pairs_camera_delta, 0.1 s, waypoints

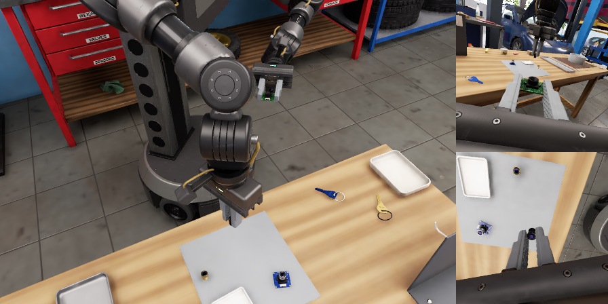R 8 126 679, 5 71 70, -73 -46 51, 13. L 104 -144 903, -20 69 -69, -98 -11 17, 31. Camera 1393, -4 -71 -71

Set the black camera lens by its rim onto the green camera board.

R: position x=+21 y=-75 z=+38 rotation rx=-0.6 ry=-15.7 rz=-14.9 grip=-4 | L: position x=+0 y=-1 z=+0 rotation rx=+0.0 ry=+0.0 rz=-0.1 grip=-6
